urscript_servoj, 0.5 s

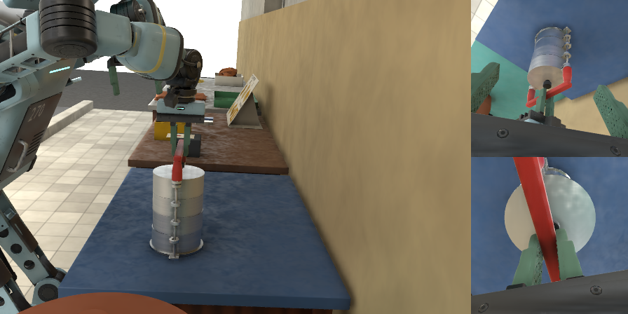R joints -38 143 60 102 110 -75 -35, 503 -201 249, 0 -1 -100, -100 -1 0, 17. L joints 137 20 -84 117 100 -75 42, 375 -41 368, 21 -33 -92, 85 52 1, 110. Torso joints 431. Base. Camera 583 -1345 540, 5 97 -25, 100 -3 6
servoj([-0.6578, 2.4965, 1.0554, 1.7727, 1.9161, -1.3164, -0.6039]) # right
rq_move(216) # right
servoj([2.3984, 0.3418, -1.4690, 2.0424, 1.7490, -1.3023, 0.7405]) # left
rq_move(0) # left
set_torso([0.431])
set_base([0.000, 0.000, 0.0000])

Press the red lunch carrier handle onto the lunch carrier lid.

servoj([-0.6580, 2.4997, 1.0600, 1.7577, 1.9325, -1.3303, -0.6171]) # right
rq_move(123) # right
servoj([2.3955, 0.3417, -1.4712, 2.0416, 1.7473, -1.3009, 0.7392]) # left
set_base([0.000, 0.000, -0.0002])
